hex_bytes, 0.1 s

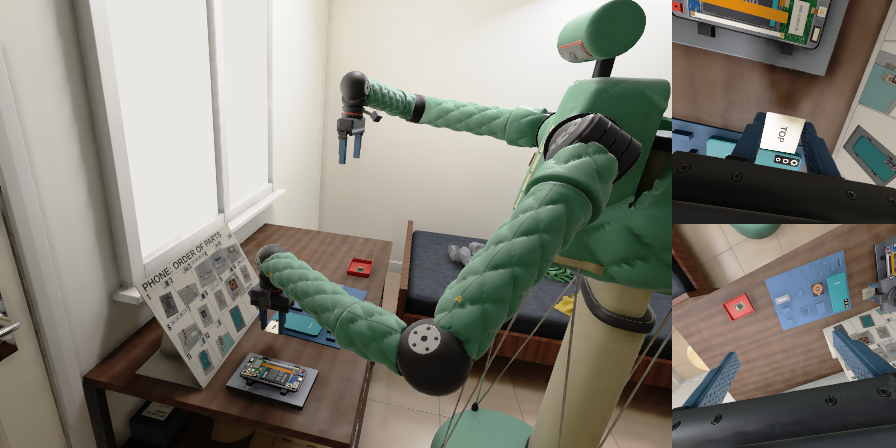R 57 217 1156, 0 100 0, -41 0 -91, 110. L -138 651 858, 0 100 0, -96 0 29, 42. Camera 720, 2 36 93, 100 -6 0

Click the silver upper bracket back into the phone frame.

80080080080080080000092A7EF810800800800C27
